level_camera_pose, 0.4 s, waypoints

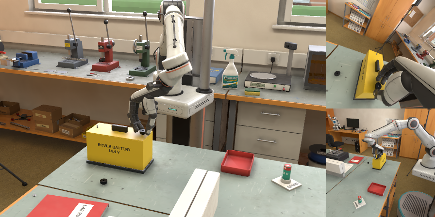R -63 524 1264, -1 100 -2, -74 0 68, 26, tips 22 43 176, 34 91 178, 9 90 178, -14 58 87, -30 56 79. Base. Camera 686, 1 33 94, 100 -2 0
R484631566499600498426500568026t500500500i500500500m500500500r500500500l500500500 B500500500

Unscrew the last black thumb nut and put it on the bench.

R484632566500600500506500600027t499499500i500499500m500501500r500500504l501499505
